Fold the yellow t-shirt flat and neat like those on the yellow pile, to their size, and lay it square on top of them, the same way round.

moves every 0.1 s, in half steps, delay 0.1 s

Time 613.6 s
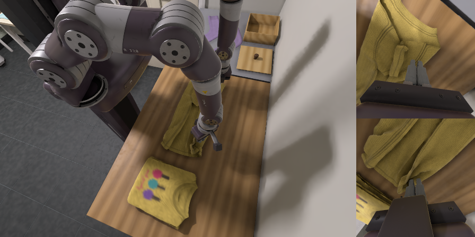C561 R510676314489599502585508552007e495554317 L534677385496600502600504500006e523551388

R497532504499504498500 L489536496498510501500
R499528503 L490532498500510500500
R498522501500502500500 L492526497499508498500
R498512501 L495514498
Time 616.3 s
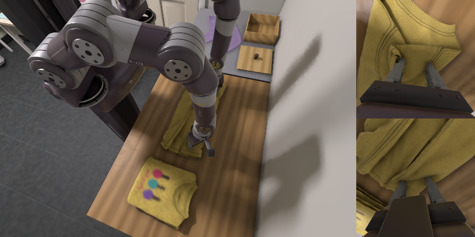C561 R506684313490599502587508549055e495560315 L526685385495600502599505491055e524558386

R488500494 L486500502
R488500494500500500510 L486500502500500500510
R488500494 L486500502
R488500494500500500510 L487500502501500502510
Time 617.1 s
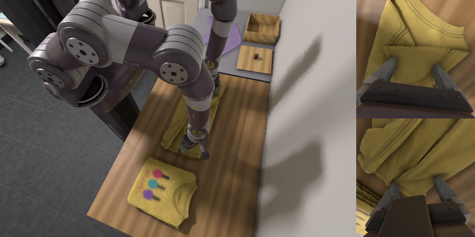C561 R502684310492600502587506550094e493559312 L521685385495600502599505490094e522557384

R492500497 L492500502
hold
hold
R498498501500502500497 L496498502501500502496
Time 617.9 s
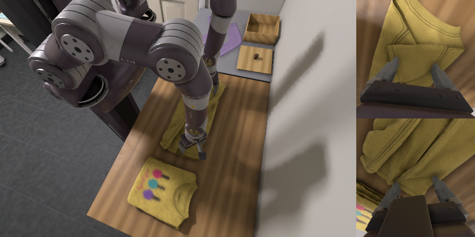C561 R501681309495600502590504544088e492556312 L521681385497600501599503487085e521554385

R500462500497522493500 L498466501498512496500
R501466502498524496495 L501472502500514500495
R502470504499526498500 L504476503500516500500
R499470507500528500495 L504476505500518500494
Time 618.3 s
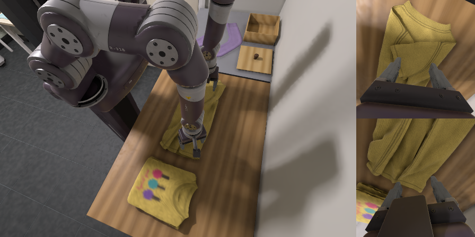C561 R501673310500600500596500527078e490548312 L521674385499600500598501478074e520546386

R497470512500530500500 L507474506500518500500
R495470518500530500495 L507476506500520500495
R493472523499532503500 L510478506500522500500
R493472528498532501496e491476527 L513478509500522500495
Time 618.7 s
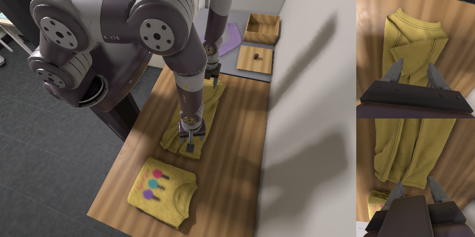C561 R501666313500600500600500502068e489540316 L523668386499600500592501462063e519540389

R491474533500532500500e482478528 L516480510500522500500
R492476539500534500495 L517482512500524500496
R491478542500534500500 L519484513500524500500
R490480545500532500496 L517488512500522500497
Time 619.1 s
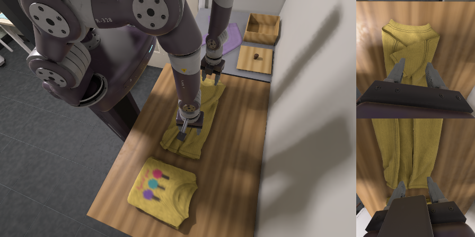C561 R500662320500600500598500480059e486537321 L526665389499600500585501448054e519537391

R489482547501532502500 L511492508500514500500
R491486546501530502500
R494490529500518500500
hold
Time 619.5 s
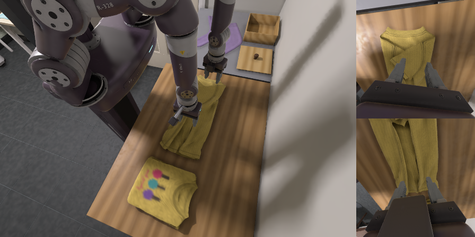C561 R498658330500600500591500459055e485533329 L529664390499600500581501441051e521536393

hold
hold
R497500512500506500500 L504500498500504500500
R496498524498514501497 L509502500500510500497
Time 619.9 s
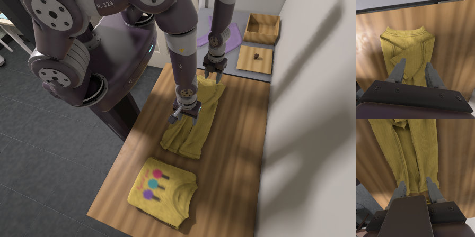C561 R498658330500600500591500458055e485532330 L529664390499600500581501441051e521536393

R495498531498518501500 L512502501500512500500
R497498535500520500500 L513502500500514500500
R497500539500522500500 L514502498499516498500
R496500542500524500500 L514504498498516501500
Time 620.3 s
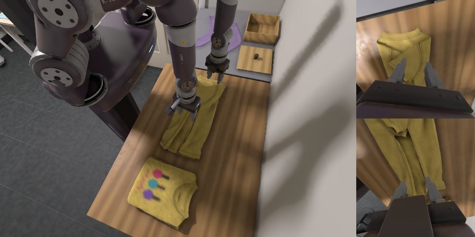C561 R497658337500600500584500446052e485532335 L532665390500600501574501433048e522537393

R497500546500526500500 L517504499498516501500
R498502547500528500500e489506538 L517504499498518501500
R500502551500528500497 L517504499497520499500
R501500553499530498500 L513506500500520500497
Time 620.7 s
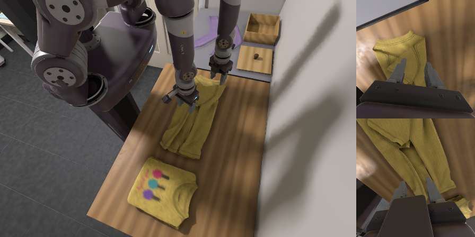C561 R497659349499600500569500428051e483534346 L536666390500600500564500423048e523539394

R500500555500530500500 L515506499500520500500
R500504555500532500500 L513506498499520498500
R502504556502534499500 L511506499499522498500
R505504557502534499500 L507506501502522499500
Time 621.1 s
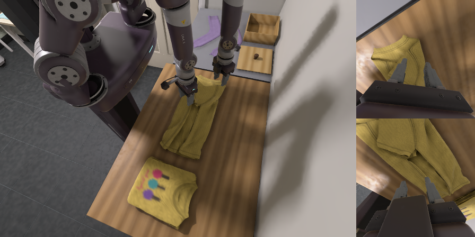C561 R497660360500600499553499415049e482535353 L539668390500600500553500415045e524541394

R506504559502532499500 L504506500502522499500
R506506559500532500497 L503508501499522498500
R508506558500534500500 L501508502499522498500
R508510558502534499500 L501508502500522500500
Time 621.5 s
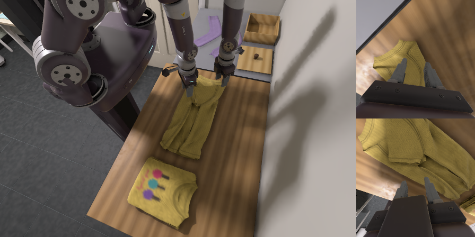C561 R499661372499600499530499405046e480537361 L540670390500600500538500407045e525543394

R510512559502532499500 L500508500500522500500
R511512555502530499500 L500506500500520500500
R505508533502520499500 L500502500500512500500
R498502510
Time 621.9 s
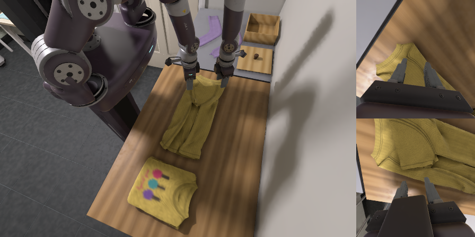C561 R501664385499600499507499400046e479543369 L541672391500600500523500403045e526545395

hold
L497498499502500499497
R502504513500508500500 L497502499502506499500
R508512536500520500500 L500504500500514500500
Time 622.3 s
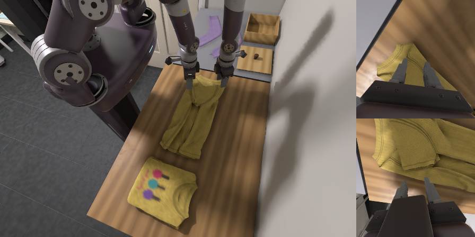C561 R501664385500600500506500400046e479543369 L541672391500600500522500402042e526545395

R509512538500520500500 L501504502500514500500
hold
hold
R496498497
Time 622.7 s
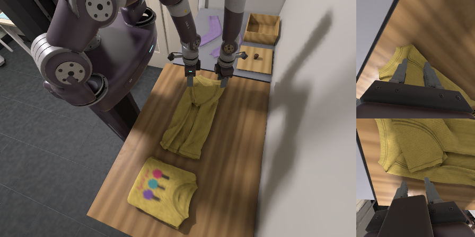C561 R503666391499600500495500400046e478546372 L541673391500600500515500401042e526546395

R498502505500504500497 L496498497500502500500
R497498499500500500500 L497498499500500500500
hold
hold
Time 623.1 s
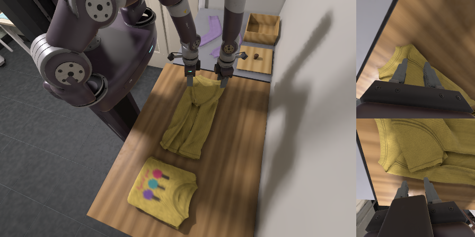C561 R503666391499600500495500400043e478547373 L541673391500600500515500401042e526546395

hold
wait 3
Re503500501 Le502502499
hold
Re503500501 Le502500499
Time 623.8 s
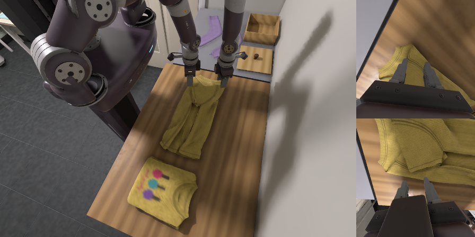C561 R503666391499600500495500400043e478546372 L541673391500600500515500401042e526546395

hold
hold
hold
hold
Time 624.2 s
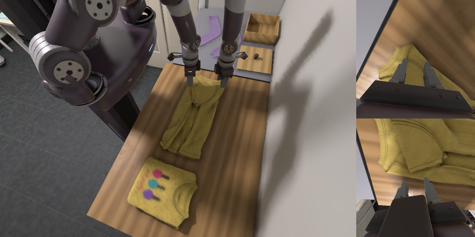C561 R503666391499600500495500400043e479546373 L541673391500600500515500401042e526546395

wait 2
Re493506494 Le500498500
R497502499500502500500
R498512501500506500500
R499522503500512500500
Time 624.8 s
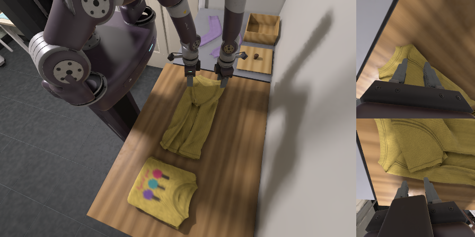C561 R503667391499600500494500400043e478547372 L541673391500600500515500401042e526546395

R500530504501516497500
R497536504501518497500
R497538504499518498500
R498534505500518500500
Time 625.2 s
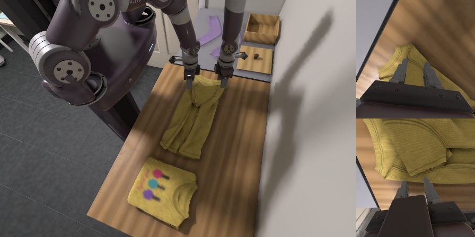C561 R503674392500600500482500402043e479553373 L541673391500600500515500401042e526546395

R498530505502516499500
R499522503501512497500
R497512499
R497502499
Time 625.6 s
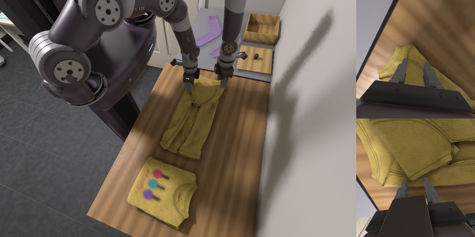C561 R503680393500600500472500404043e479560375 L541673391500600500515500401042e526546395

hold
hold
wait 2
R497500499e499504498 L497500499e504502500
Re501504497 Le506502499
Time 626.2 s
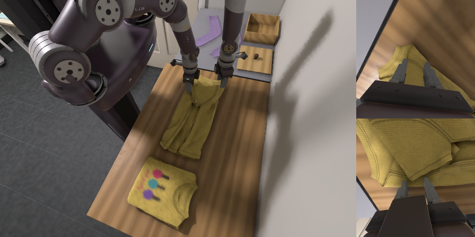C561 R503680393500600500472500404043e479560375 L541673391500600500515500401042e526546395

Re502502499 Le508500498
Re504500500 L499500498e508500498
Re504500500 Le508500498
Re503500501 Le508502498
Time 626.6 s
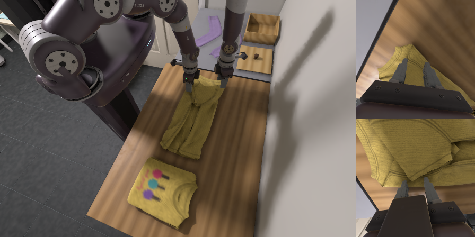C561 R503680393500600500472500404043e479560375 L541673391499600500515500401042e528546394

Re502500499 Le506498499
Re502500499 Le506498499
Re499502498 L497496499e504498500
Re498500496 Le504498500
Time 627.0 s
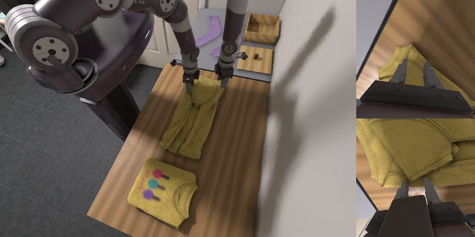C561 R503680393500600500472500404043e480560375 L541673391499600500515500401042e529546394

Re499500498 Le503498501
R499496498e499500498 L500496500e503498501
Re499498498 Le503498501
R497496499e499498498 Le502498499
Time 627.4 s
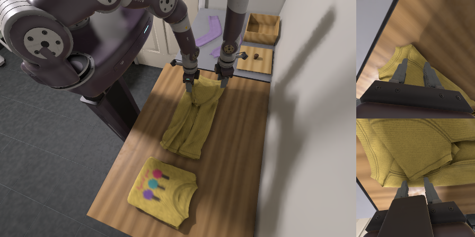C561 R503680393500600500472500404043e479560375 L542673391500600500515500401042e530546394

Re499500498 Le502500499
Re499500498 Le502498499
Re502502499 Le502500499
Re502500499 Le502500499
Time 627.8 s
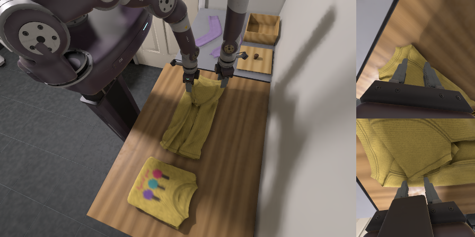C561 R503680393500600500472500404043e479560375 L542673391500600500515500401042e530546394

Re502500499 Le502500499
hold
hold
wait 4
R502498508500502500500 L497504499500504500500
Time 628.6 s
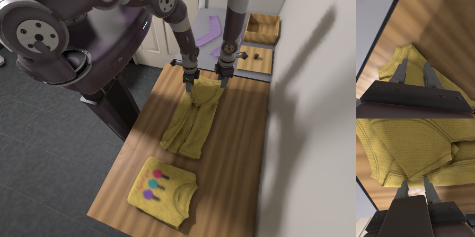C561 R503680393500600500472500404043e479560375 L541673391500600500515500401042e530546394

R504500518500504500500 L497510499500508500500
R508502525500506500500 L497514499500510500500
R507502530500506500500 L497518499500512500500
R507500530502506499500 L499520498499512498500
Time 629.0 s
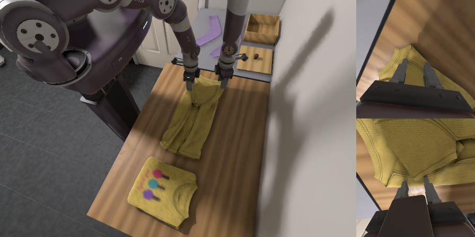C561 R504680396500600500470500405043e478562376 L541675391499600500510500401042e530548394

R506498522502504499500 L499518498499512498500
L499510498
R496500502
R495502498 L497498499
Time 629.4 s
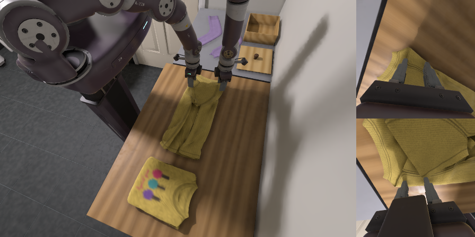C561 R506680401500600500467500406043e478564377 L542679391500600500503500400042e530552394

hold
R497498499500500500500
hold
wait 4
Re500500500 L497496499e503498501
